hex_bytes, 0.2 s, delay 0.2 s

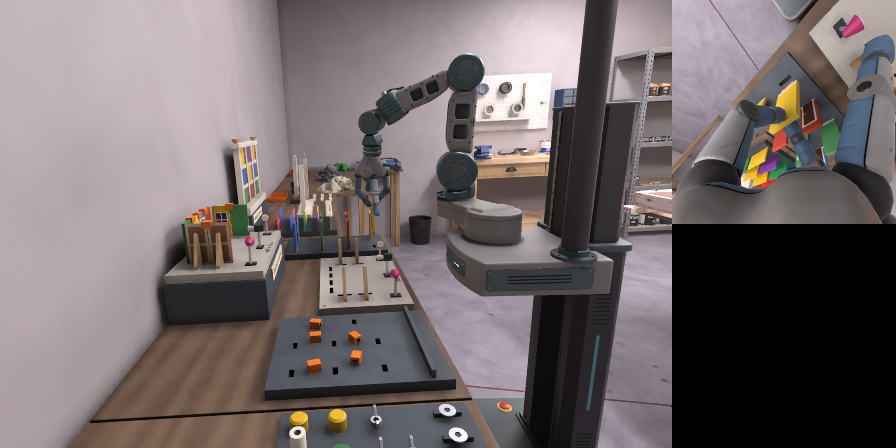R 109 244 1244, -1 99 16, -100 -1 -3, 1, tips 0 -10 156, 117 0 145, 0 10 157, -116 0 144. Base. Camera 402, -1 24 97, 100 5 0

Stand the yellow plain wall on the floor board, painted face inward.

9EE910722800800800FFF8008008007C880081C80080080082F800823800800800
